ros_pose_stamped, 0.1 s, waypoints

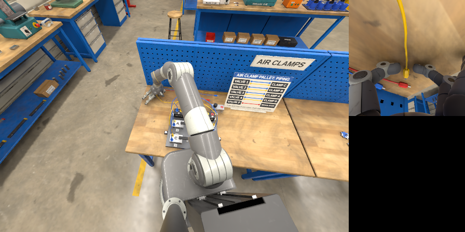R 779 161 4, 17 12 -98, -36 93 5, 25, tips 0 -25 157, 30 125 157, 0 23 160, -30 122 159. Base. Camera 7 144 890, 51 -10 -85, -19 -98 0
pose: {position: {x: 0.7788, y: 0.1611, z: 0.0045}, orientation: {x: -0.178, y: 0.979, z: 0.043, w: 0.094}}
gripper: {position: 0.0247}
thumb: {thumb_x: 0.0000, thumb_y: -0.0249, thumb_z: 0.1570}
index: {index_x: 0.0303, index_y: 0.1247, index_z: 0.1567}
middle: {middle_x: 0.0000, middle_y: 0.0231, middle_z: 0.1599}
ring: {ring_x: -0.0303, ring_y: 0.1219, ring_z: 0.1595}
base: {forward: 0.0000, left: 0.0000, turn_left: 0.000}

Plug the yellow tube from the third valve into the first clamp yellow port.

pose: {position: {x: 0.7787, y: 0.1615, z: 0.0032}, orientation: {x: -0.171, y: 0.980, z: 0.044, w: 0.095}}
gripper: {position: 0.0143}
thumb: {thumb_x: 0.0000, thumb_y: -0.0212, thumb_z: 0.1579}
index: {index_x: 0.0303, index_y: 0.1247, index_z: 0.1566}
middle: {middle_x: 0.0000, middle_y: 0.0160, middle_z: 0.1599}
ring: {ring_x: -0.0303, ring_y: 0.1239, ring_z: 0.1576}
